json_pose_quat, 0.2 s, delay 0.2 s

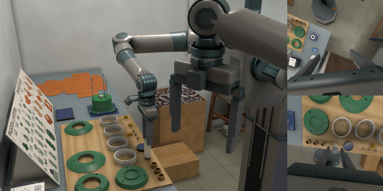R 445 -84 109, 0 0 -100, 3 -100 0, 44. L 478 478 438, 0 0 -100, -54 84 0, 128. Base. Camera 748 1001 770, -24 -90 -38, -96 27 -2
{"right": {"position": [0.445, -0.084, 0.109], "rotation": [0.001, 1.000, 0.016, -0.001], "gripper": 0.044}, "left": {"position": [0.478, 0.478, 0.438], "rotation": [0.002, -0.284, 0.959, -0.001], "gripper": 0.128}, "base": [0.000, 0.000, 0.000]}

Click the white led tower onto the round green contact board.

{"right": {"position": [0.445, -0.083, 0.091], "rotation": [0.001, 1.000, 0.016, 0.000]}}
